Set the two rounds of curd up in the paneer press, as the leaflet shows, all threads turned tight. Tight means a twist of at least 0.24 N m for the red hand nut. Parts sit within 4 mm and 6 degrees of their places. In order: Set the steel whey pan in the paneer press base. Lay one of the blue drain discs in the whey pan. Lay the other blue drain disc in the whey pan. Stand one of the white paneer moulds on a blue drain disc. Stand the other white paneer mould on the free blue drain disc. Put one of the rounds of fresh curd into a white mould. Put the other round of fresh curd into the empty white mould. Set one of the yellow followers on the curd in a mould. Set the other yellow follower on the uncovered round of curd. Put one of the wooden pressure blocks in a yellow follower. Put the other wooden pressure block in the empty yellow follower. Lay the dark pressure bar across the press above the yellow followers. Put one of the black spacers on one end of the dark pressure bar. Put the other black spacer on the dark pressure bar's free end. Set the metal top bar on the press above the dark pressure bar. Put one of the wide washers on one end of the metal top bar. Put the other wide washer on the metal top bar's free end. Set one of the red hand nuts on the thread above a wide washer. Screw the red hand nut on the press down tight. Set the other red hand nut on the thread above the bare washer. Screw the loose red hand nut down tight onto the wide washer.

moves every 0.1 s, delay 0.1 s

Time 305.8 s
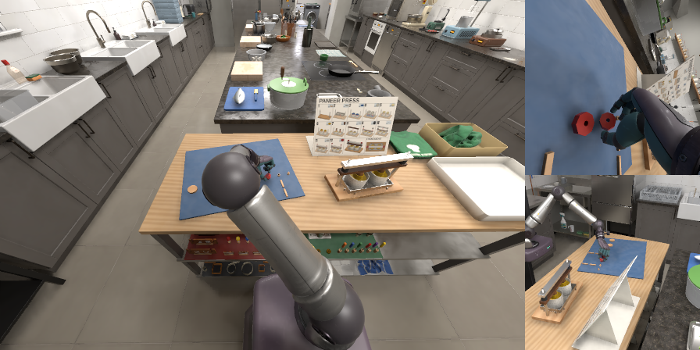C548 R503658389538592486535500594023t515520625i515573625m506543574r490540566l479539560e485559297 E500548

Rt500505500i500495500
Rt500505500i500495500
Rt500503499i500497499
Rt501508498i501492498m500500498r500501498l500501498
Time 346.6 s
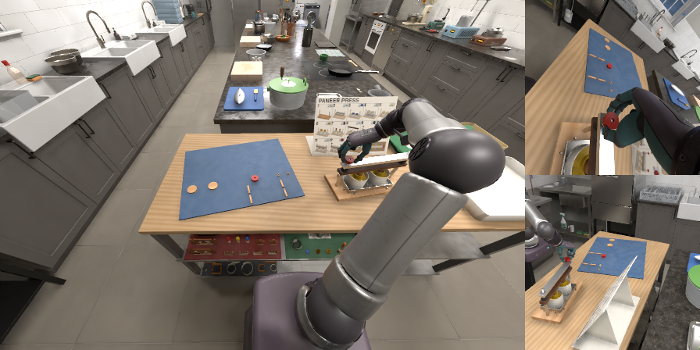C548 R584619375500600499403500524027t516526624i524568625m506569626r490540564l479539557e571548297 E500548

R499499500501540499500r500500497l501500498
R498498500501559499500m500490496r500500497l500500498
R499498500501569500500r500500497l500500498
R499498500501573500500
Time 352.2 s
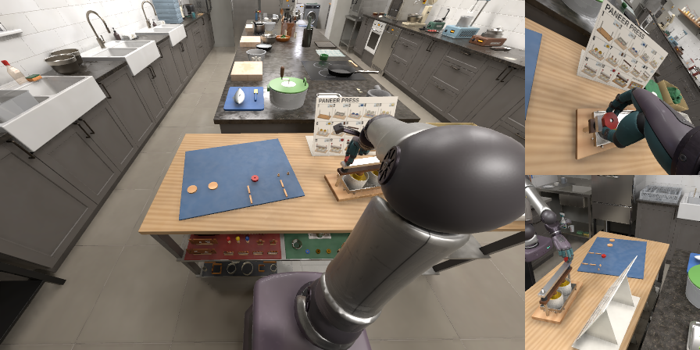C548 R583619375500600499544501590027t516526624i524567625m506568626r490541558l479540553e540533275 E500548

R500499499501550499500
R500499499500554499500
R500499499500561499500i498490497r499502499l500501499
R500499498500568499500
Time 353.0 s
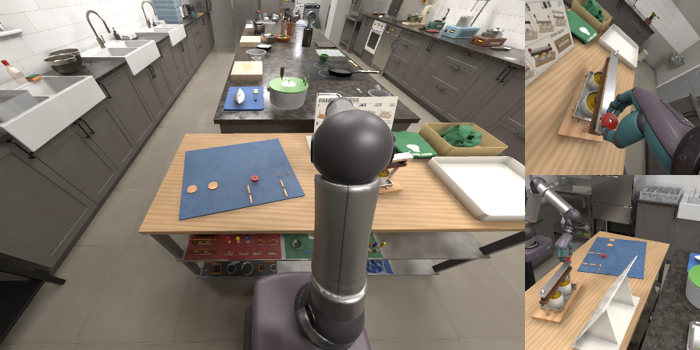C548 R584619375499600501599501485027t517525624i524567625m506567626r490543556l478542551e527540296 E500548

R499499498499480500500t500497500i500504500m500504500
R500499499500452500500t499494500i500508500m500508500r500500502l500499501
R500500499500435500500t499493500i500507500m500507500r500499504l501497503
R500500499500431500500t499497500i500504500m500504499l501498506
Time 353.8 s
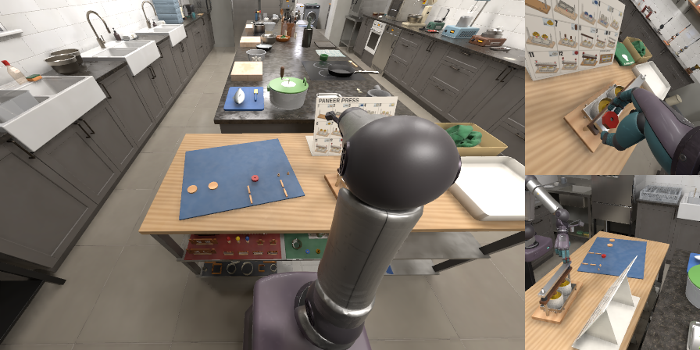C548 R583619375499600499587501550043t516518624i524576626m506576625r490541562l478540556e534534281 E500548

R502497499502454499500r500500502
R502498499502456499500m501499500l501500502
R502498500502456500500r500499501
R502498500501455500500r500499501
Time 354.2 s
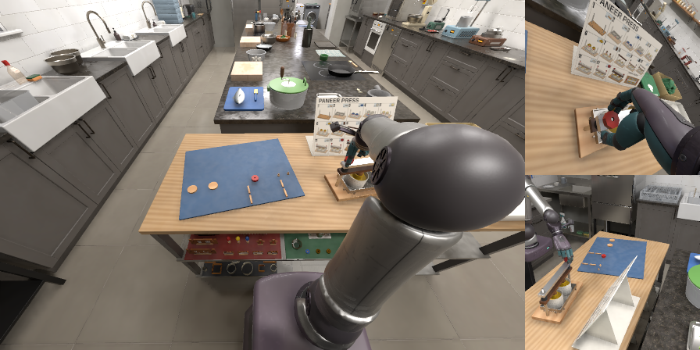C548 R583619375500600499543501590042t515518624i524575626m506576625r490541565l478539558e540533275 E500548

R501497501501454500500
R501498500501447500500
R500498500502438501500
R501498500502431501500
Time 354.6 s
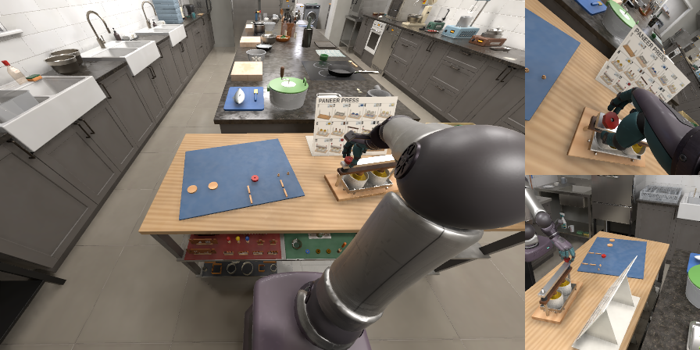C548 R583619375501600498501502600042t515518624i524575626m507575625r490540566l479539559e548534277 E500548

R501498500502427502500t500503500i500496500m500497500
R501498500501426502500t500505500i500495500m500495500
R501499499500427501500i500494500
R502500498500444501500t499501500i500494500m500495500
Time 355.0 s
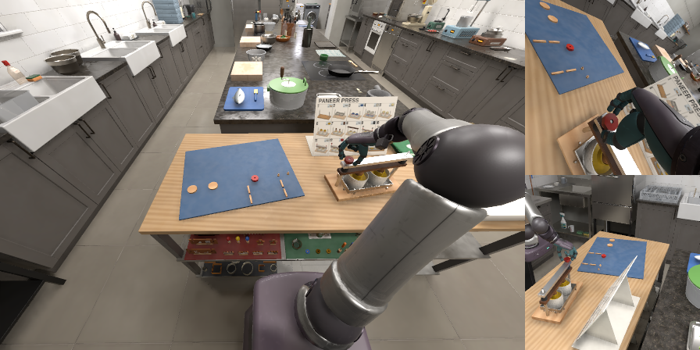C548 R583619375501600500426501568036t516521624i524572626m507572625r490540566l479539559e563540287 E500548

R502500498500466501500t499499500i500494500m500495500
Ri500497500m500495500
Rt500501500m499500500
Rt501508499i499495499m499498499r500500499
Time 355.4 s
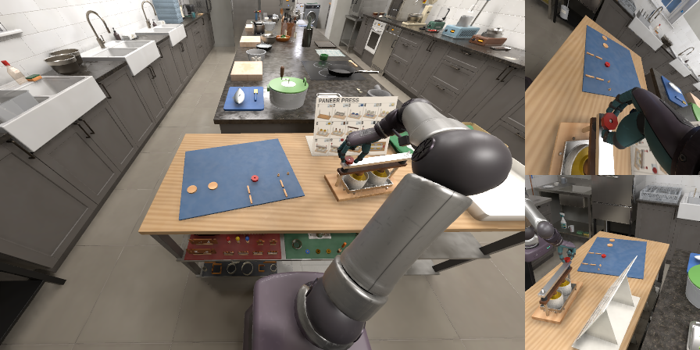C548 R583619375500600501404500527031t515521624i524567626m507568625r490540566l479539559e571547295 E500548

Rt501514497i499492498m500495498r500500497l500500497
R500499499500501500500t501519495i498489497m500491497
R500499499500518500500t503530490i497483494m500485494r500500497
R500500499499540500500t504538484i497478491m499481491r500500497l501501498
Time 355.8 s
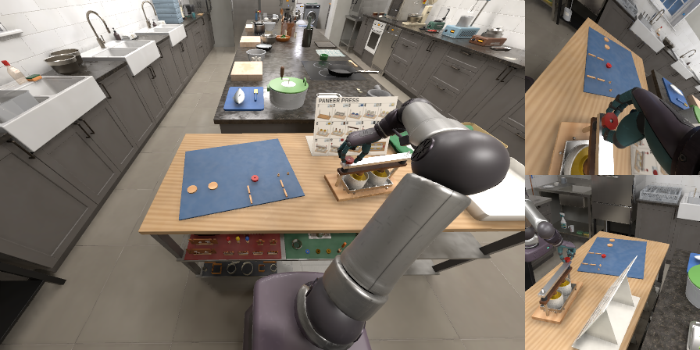C548 R583619375500600500403500524027t515525624i524566626m506567625r490540564l479539557e571548296 E500548

R500500499499559500500l501501498
R500499499500569500500t504539483i496478492m499480491r500500497l501501498
R500499498500573500500l500500498
R501499498501574499500r500501497l500500498
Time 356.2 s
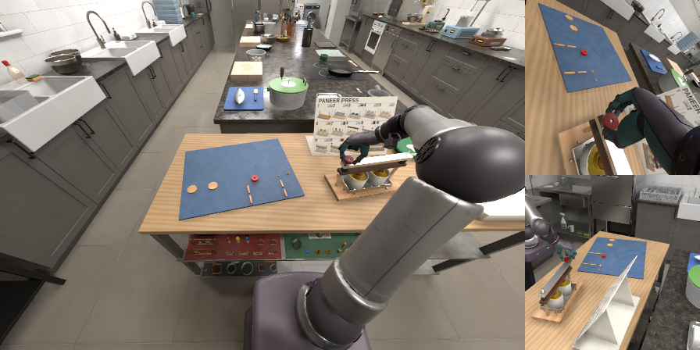C548 R583619375500600499428501569025t515525624i524565625m506566624r490540560l479541554e563540287 E500548

R501499498501567499500
R501500498501559499500r500501498l500501498
R502500498501552499500
R501500498501547499500
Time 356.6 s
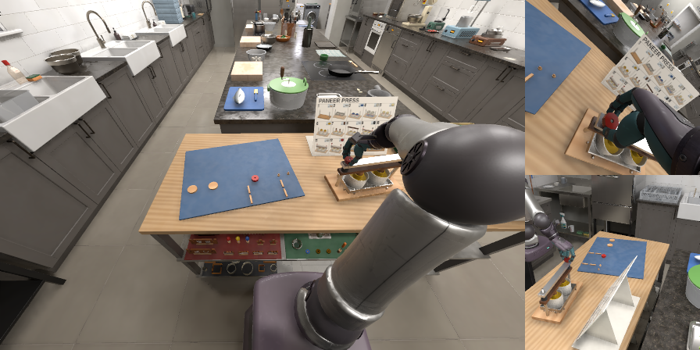C548 R583619375500600498487501599025t515526624i523566626m506567625r490541558l479541552e549534277 E500548

R501500498501545499500i498477491r500501499
R501500498500544499500
R501500498500544499500
R501500498499547499500m499479491r499502499
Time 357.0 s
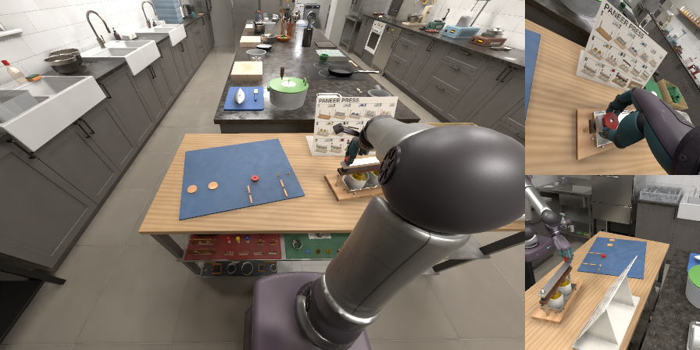C548 R583619375499600500539501592025t515526624i524565626m506567625r490541556l478541551e541533275 E500548

R501500498499550499500
R501500498499555499500
R501500497499562498500
R501500497499568498500e471521554
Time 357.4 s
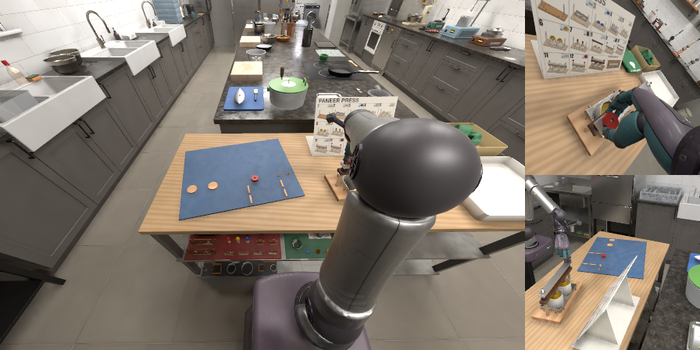C548 R583619375498600500579501561025t515526624i525565625m504567625r490543556l478542551e534534280 E500548

R501499497498573498500
R500499497498564498500t502523493i497487496m501488496
R499500497498543499500t500503500i500499500m500499500
R499500497499512499500t499499500i500502500m500502500
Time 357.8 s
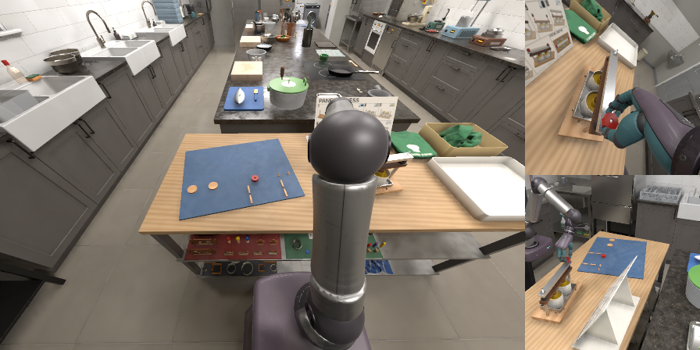C548 R584619375500600501599501483025t516525624i525565625m505566625r490543556l478542551e526541297 E500548

R500500498499477500500t500497500i500504500m499504500
R500500498499450500500t500492499i500509499m500509499r500499502l500499502
R500499498500434500500t499493499i499510499m501509500r500498504l500499503
R500499499500430500500t499496500i499506500m501504500r501497505
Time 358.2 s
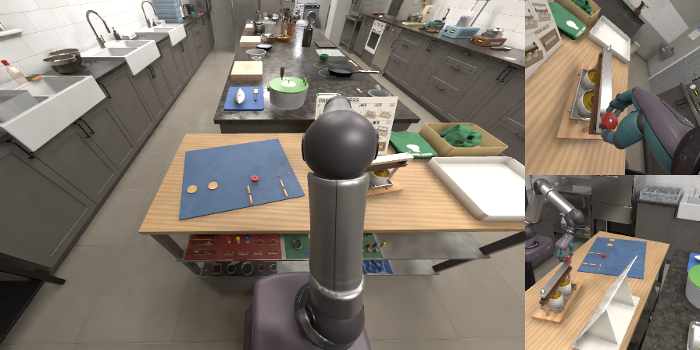C548 R584619375500600500599500489036t516520624i525571625m504571625r490543556l478541551e526540296 E500548

R499499500500434500500t500500501i499501500r500499505l501499505
R499499500501440499500m501499500r500500504
R499498500501445499500t500502500i500499500r500501503l501499504
R500498499502450499500r500500502
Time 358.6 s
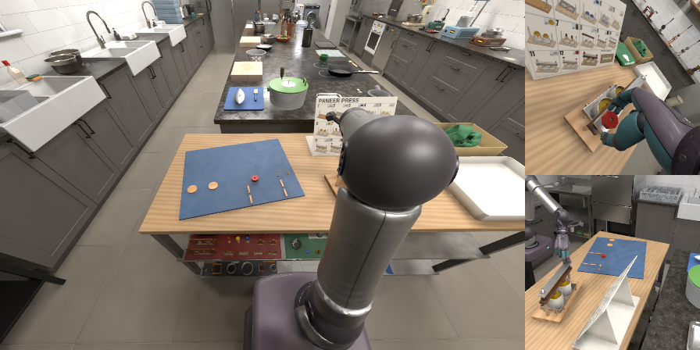C548 R584620375499600499586502551044t515517624i524576625m505576625r490541562l478540556e534534281 E500548

R501497499502453499500r500500502
R502498499501455499500l500500501
R502497500501454499500r500499501
R501497500501453500500
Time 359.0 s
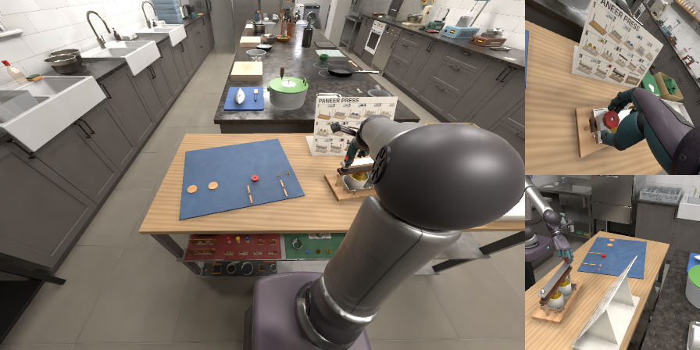C548 R583620375499600498548502588042t515518624i524576625m506576625r490541565l479539559e540533276 E500548

R501498500502451500500
R500498501502444501500
R500498501502436501500
R500498501502429501500
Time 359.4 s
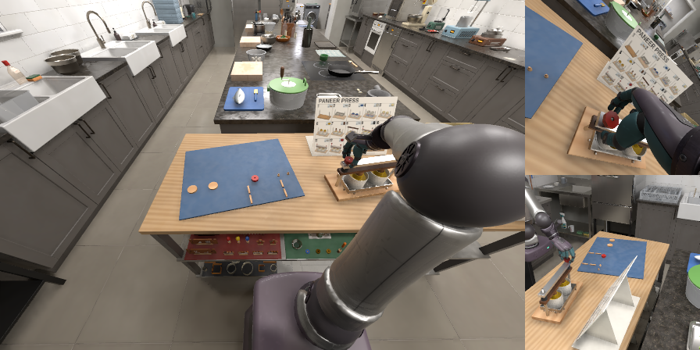C548 R584620375500600498499502600042t515518624i524576625m506576625r490540566l479539559e549534278 E500548

R501498500502426501500t500504500i500496500m500496500
R501498499501425502500
R501499498501429502500t500504500i500496500m500496500
R502499498500448502500t500504500i500496500m500496500
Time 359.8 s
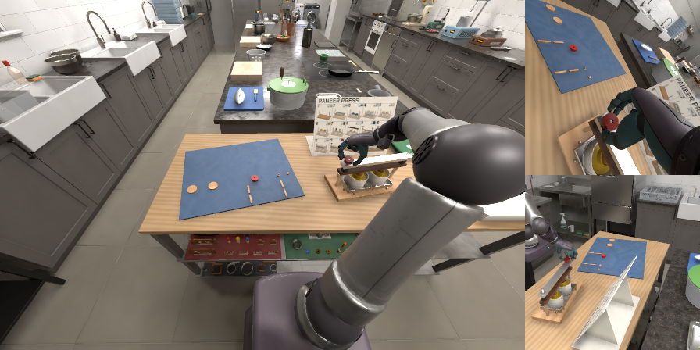C548 R583619375501600499424501565036t515521624i524573625m506572625r490540566l479539559e563541288 E500548

R502500498500474501500i500496500m500496500
R500499498500509500500t499499500i500496500m500496500
R499500499500539500500i500495500m500501500
R500499498500560500500t501515497i499494499m500494498r500500499l500500499
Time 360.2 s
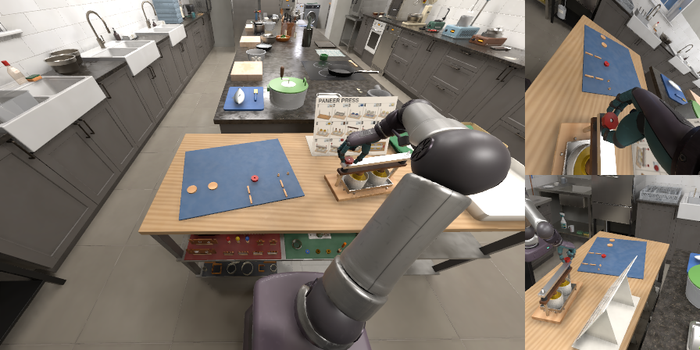C548 R583619375500600499405500531030t516523624i524568625m506569625r490540566l479539559e570547295 E500548

R501499499501570500500t503531490i498488496m499486495r500500497l500500497
R501499499501573499500t504535486i497485494m499483493l501500497
R501499499501572499500t502527491i498487496m500486495r500500497
R501499499501565499500t502530489i498485495m500484494r500500497l501501498
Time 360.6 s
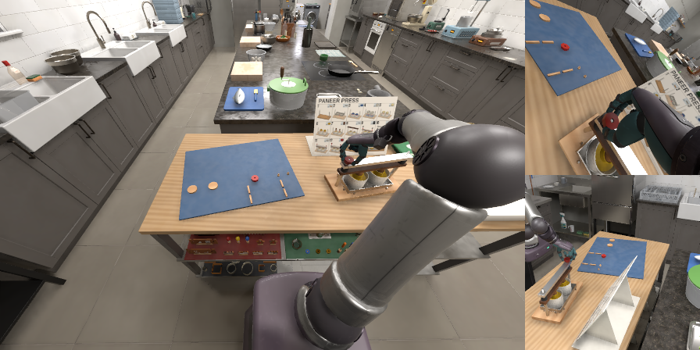C548 R583619375500600499447501585026t516527624i524566625m506568625r490540563l479539557e558538284 E500548

R501499499501557499500t502533487i498482494m500482493l501501498
R501499498501551499500t503539483i497480493m499479491r500500497l500500498
R501499498501547499500l500500498
R501499498501545499500r500501497l500500498
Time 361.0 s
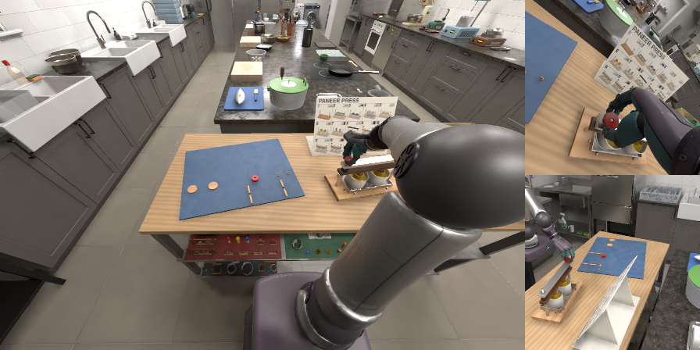C548 R583619375500600499511501599025t515527624i524566625m507568625r490540560l479540555e546533276 E500548

R501499498501544499500l500501498
R501499498500545500500
R501499498500547499500
R502499498499550499500t503537483r499501499l500501499
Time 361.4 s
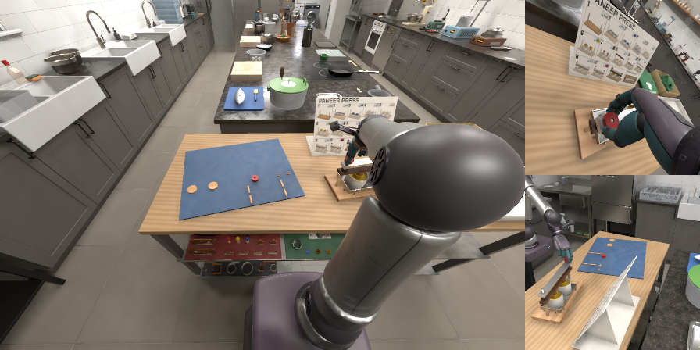C548 R583619375499600500552501586025t516528624i524567625m506569625r490541558l479540552e538533276 E500548

R502499498499557498500
R502499498499564498500
R502499498499570498500r500502499
R502499497499573498500t502536484m499479491r500501499
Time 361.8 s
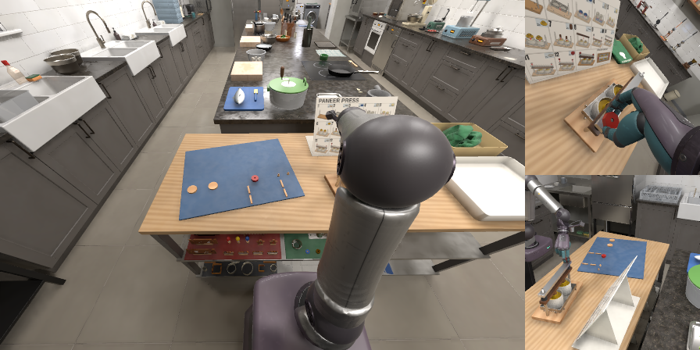C548 R583619375498600500593501537025t516527624i524567625m506569625r490541557l478542551e532535284 E500548

R501499497499560499500t500518495i498490498m499490497
R500499497499538499500t500501500i500501500m500501500r500499501
R500499497499505500500t500498500i500503500m500503500
R500499497499471500500t500497500i500505500m500505500
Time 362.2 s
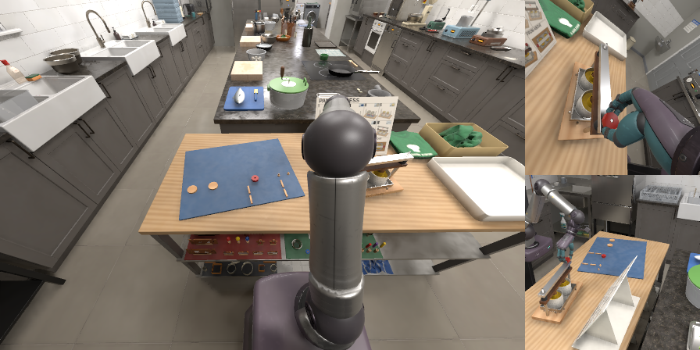C548 R584619375500600501597500475026t516526624i524567625m506568625r490542556l478542551e526543300 E500548

R500499497499446500500t499492499i500508500m500508500r500499502l500499502
R500500498499432500500t499492499m500504500r500498503l500499503
R500500499499431500500t499495500i500503500r500499506l501497504
R499500500500435499500t499499500i499500500l501499505
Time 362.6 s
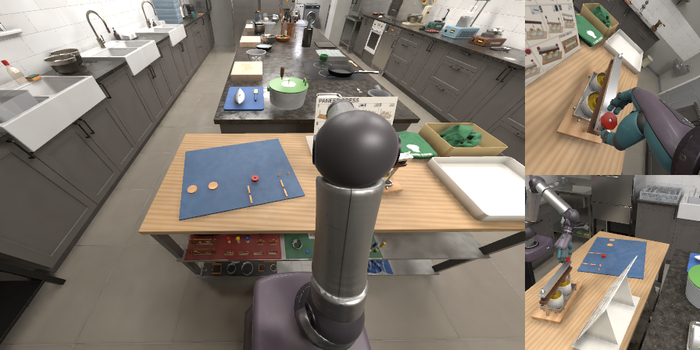C548 R584619375500600500600500502040t516520624i524574625m506576625r490541558l478541552e529537290 E500548

R499499500501441499500t499502500r500499503
R499498499501446499500t500502500r500500502l500500503
R500498499501451499500r500500502
R501497499501453499500
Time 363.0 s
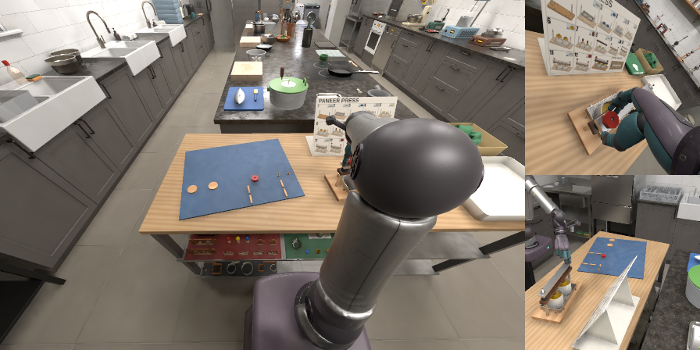C548 R583620375499600499571502571043t515518624i523575625m506576625r490539564l479539558e536533278 E500548

R502498500501455500500r500501502l500500501
R502497500502454500500
R501498500502453500500r500500501
R501497500502450500500
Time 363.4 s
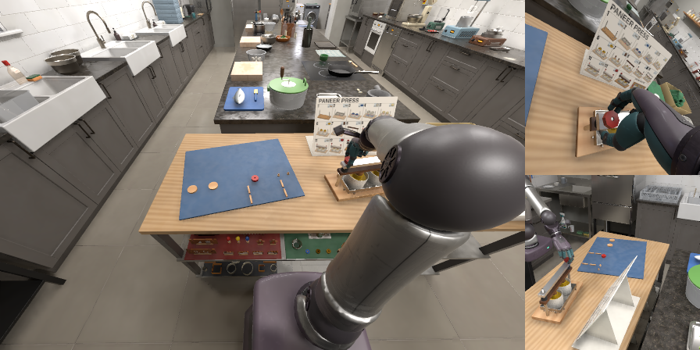C548 R583620375500600498529502596042t515518624i523575625m506576625r490540566l478539559e543533276 E500548

R500498501502442501500
R500498501501435501500
R500498501501428501500
R501498500502426502500t500504500i500495500m500495500
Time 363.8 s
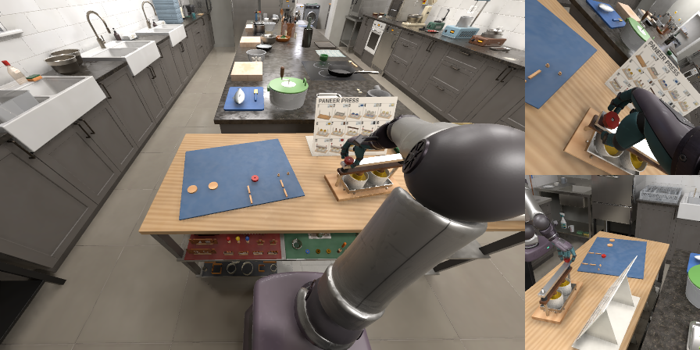C548 R583620375501600498470502595042t515518624i523575625m506576625r490540566l478539560e553535280 E500548

R501498499501425502500
R502499498501432502500t500504500i500495500m500495500
R502499498501452502500t500503500i500495500m500495500
R501499498500473501500t500503500i500495500m500495500
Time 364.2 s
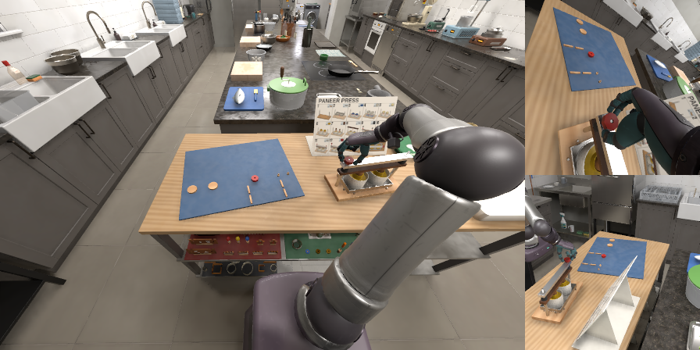C548 R583619375501600499411501546034t515522624i523570625m506571625r490540566l478539560e568544292 E500548

Rt500503500i501500500m500499500
Rt500504500
Rt500510498i499493498m500494498r500500499l501500499
Rt502524492i498485496m500485494r500500497l501500498
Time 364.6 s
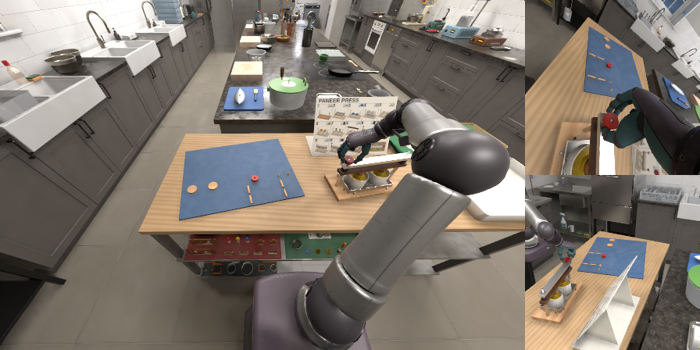C548 R584619375500600500403500524030t515524624i524569626m506569626r490540566l478539560e571548296 E500548

R500499499500505500500t504537484i497479493m499478490l501500497
R499499500501519500500t504538483i497480493m499478490r500500497
R499499500501533501500t504538483i497480493m499478490r500500497l501500497
R499499500501544500500r500500497
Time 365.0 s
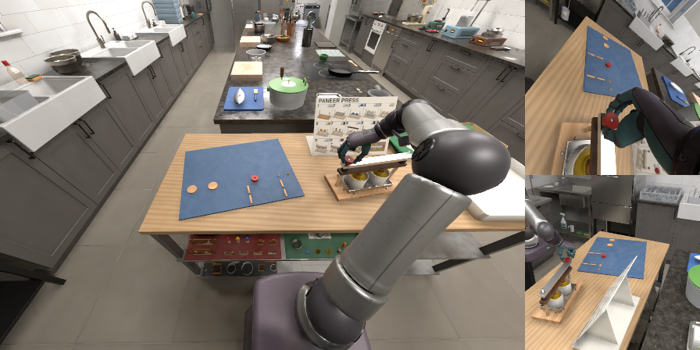C548 R583619375500600499404500526025t516527624i524566625m506568625r490540564l479539557e571547295 E500548

R499499500501548500500r500500497l500500498
R500499500500550500500r500500497l500500498
R500499500501550500500
R500499499501550500500r500501498l500501498
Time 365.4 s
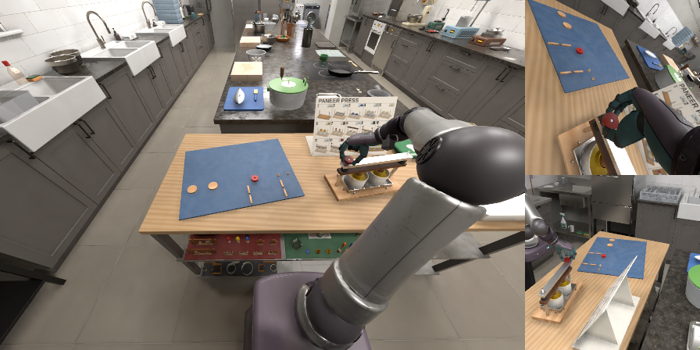C548 R583619375500600500425500566025t516526624i525565625m506567625r490540560l479539554e563540287 E500548

R500499499501551500500
R500499499501551500500
R501499499500550500500r499501499l500501499
R501499499500548500500
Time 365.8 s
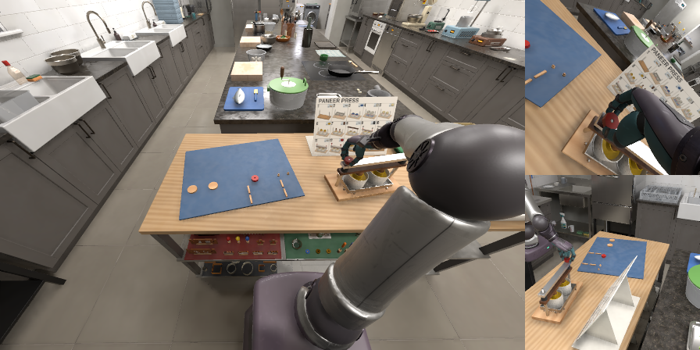C548 R583619375500600500478500598025t515527624i525565625m506567625r491540558l479540552e552535279 E500548

R501499499500546500500
R501499498501544500500r500501499l500501499
R501499498501543500500
R501499498501544500500
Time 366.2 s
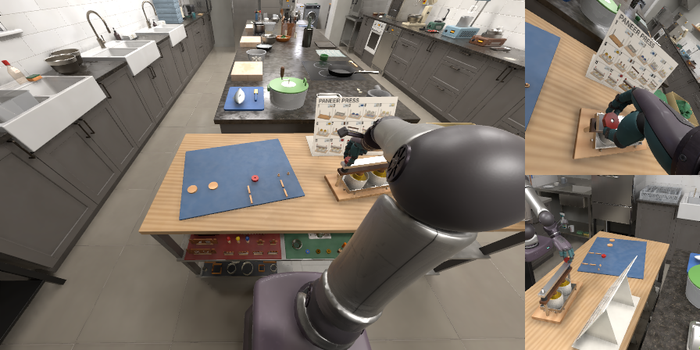C548 R583619375499600499529501596025t514527624i525565625m506568625r490541557l478541551e543533275 E500548

R501499498500546500500
R502499498500548499500t509538483m498476490r500501499
R502499498499550499500
R503499497499547499500t512537483m499475489
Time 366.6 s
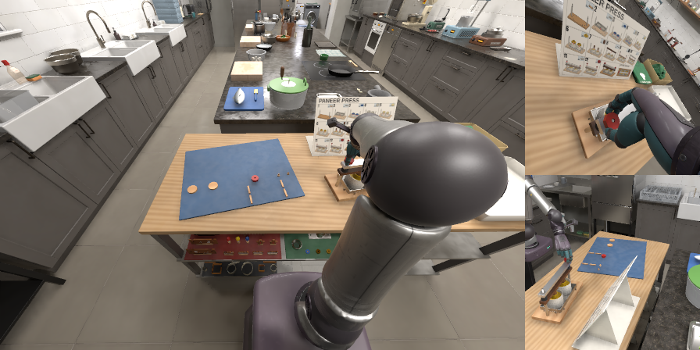C548 R583619375498600500570501572024t510528623i525564625m506570626r490542556l478542551e537533277 E500548

R503499496499538499500
R502499497499529499500t515537483
R502499496499523499500
R502498496499520500500t517537483i494482493
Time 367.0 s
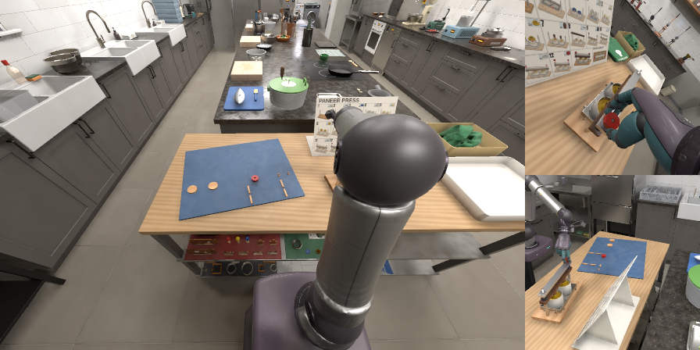C548 R583619375499600501593500536023t507528623i527563625m506569626r490543555l478542550e532535284 E500548

R501499499500500500500t518538482m499474488
hold
R500499498t519538482
hold
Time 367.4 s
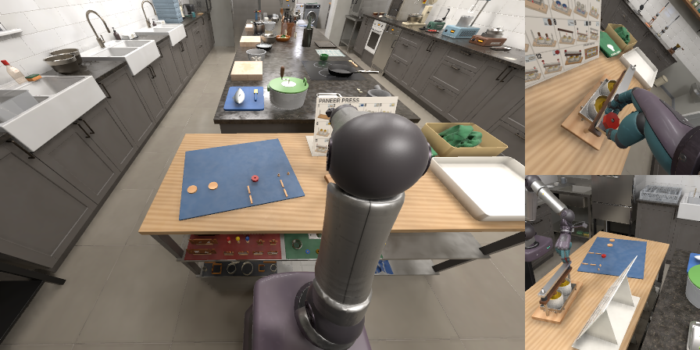C548 R583619376500600501596499530024t509528623i527563625m509570626r490543555l478542550e531536286 E500548

Rt519539481i494481492
Rt518538483i494481493
Rt510519495i497491498m497487496
R500499499500502500500t499500500i501500500m499500500
Rt500498500i500502500m500502500
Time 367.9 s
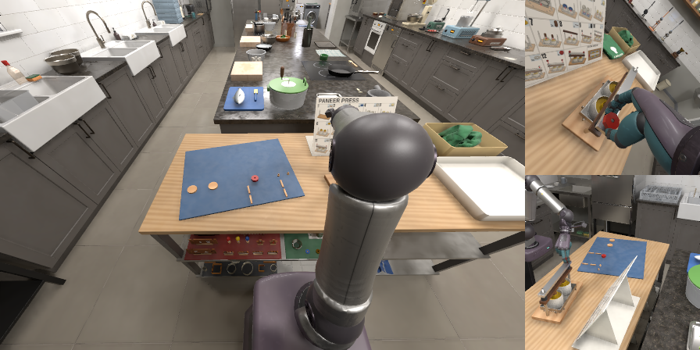C548 R583619376500600501595500532025t509527624i527564625m510570626r490543555l478542550e531535285 E500548

Rt501496500i500504500m501503500
R500496498t503489500i500512500m500509499r500499502l500499502
R501490498t505490500i500513499m499509498r500499504l500499503
R501485499t504494500i497509499m497503499r500498507l501498506
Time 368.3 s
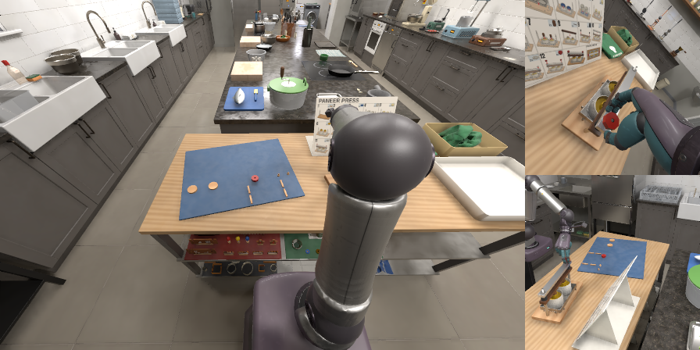C548 R583619376500600501595500531036t510521624i527570625m510575626r490542556l478542551e531535286 E500548

R501481500t503499500i497502500m497498500r500500505l501499503
R500484499r500500502
Rt501501501m499498500r500500502l500500502
R500495499
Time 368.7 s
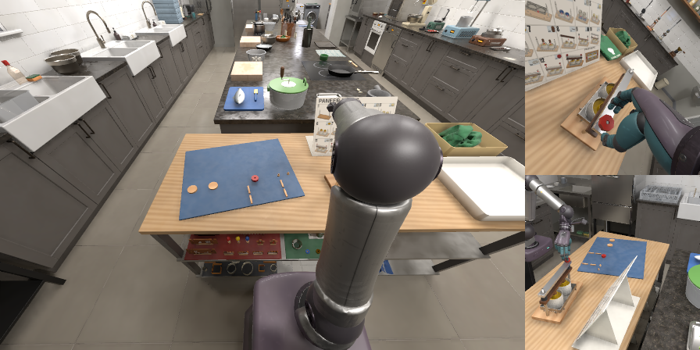C548 R583614376500600501595500531047t514516624i524578625m507578625r490541562l479540556e531535284 E500548

Ri499499500r500500502
Rr500500502l500500502
hold
hold
Rr500499501l501499501
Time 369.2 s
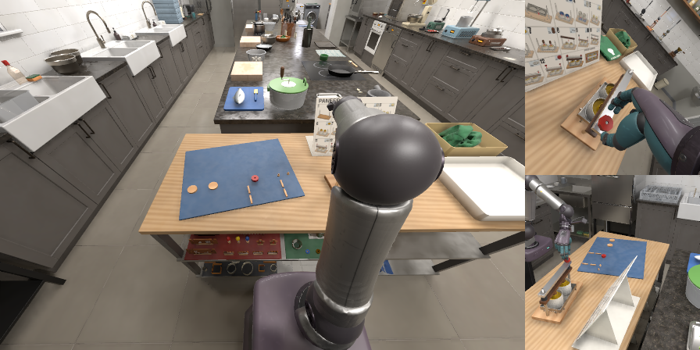C548 R583613376500600501595500531045t515516625i523577625m507577625r490541565l478540559e531535284 E500548

hold
R502500499
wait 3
R500498499
R500493499
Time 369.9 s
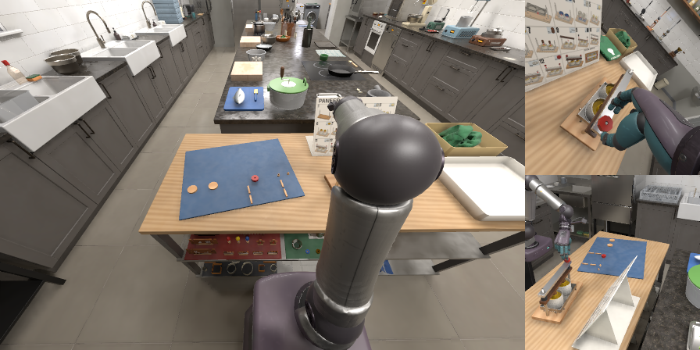C548 R584613376500600501595500531045t515516625i523577625m507577625r490540566l479539560e531535284 E500548

R498488499500499500500
R490484500500496500500
R478486501500492500500
R462495503500487500500
